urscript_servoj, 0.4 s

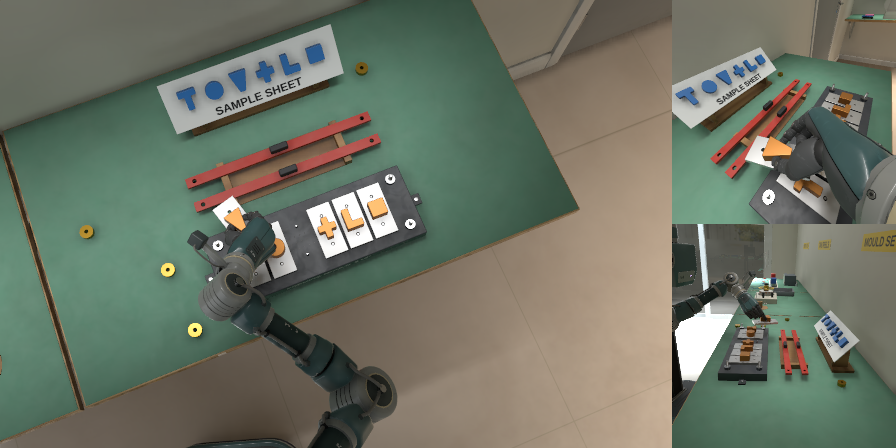R joints 40 33 -41 114 8 -93 111, 614 -129 114, 52 34 -78, 55 -83 0, 11, tips 15 28 124, 15 62 126, 7 45 63, -10 42 56, -22 41 51. Torso joints 660. Base. Camera 213 -291 1485, 27 -2 -96, -7 -100 0
servoj([0.6982, 0.5772, -0.7226, 1.9829, 0.1351, -1.6227, 1.9334])
rq_move(227)
set_thumb([0.015, 0.028, 0.124])
set_index([0.015, 0.062, 0.126])
set_middle([0.007, 0.045, 0.063])
set_ring([-0.010, 0.042, 0.056])
set_little([-0.022, 0.041, 0.051])
set_torso([0.660])
set_base([0.000, 0.000, 0.0000])

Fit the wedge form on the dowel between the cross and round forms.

servoj([0.5710, 0.7307, -0.6172, 2.0414, 0.1053, -1.6757, 2.0600])
rq_move(255)
set_thumb([0.017, 0.044, 0.119])
set_index([0.018, 0.047, 0.121])
set_middle([0.007, 0.045, 0.062])
set_ring([-0.011, 0.044, 0.055])
set_little([-0.021, 0.041, 0.051])
